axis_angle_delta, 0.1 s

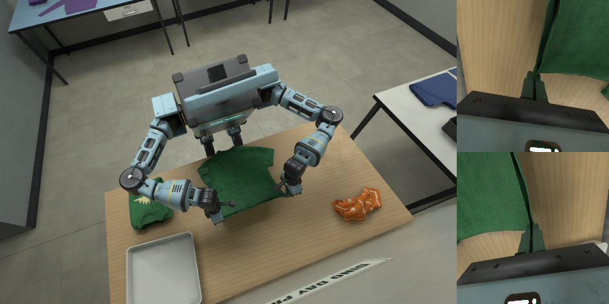R 544 -169 122, 21 8 -97, 98 -1 21, 3. L 544 178 119, 21 -6 -98, -98 -1 -21, 2. Base. Camera 776 -132 1131, -48 10 -87, 32 94 -7

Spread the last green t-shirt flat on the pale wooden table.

right position: 2.4 0.0 -2.2; rotation: -0.04 0.99 0.10 3.2; gripper: 0.5
left position: 2.4 0.0 -2.2; rotation: 0.02 1.00 0.01 3.5; gripper: 0.0
base: 0.0 0.0 0.0
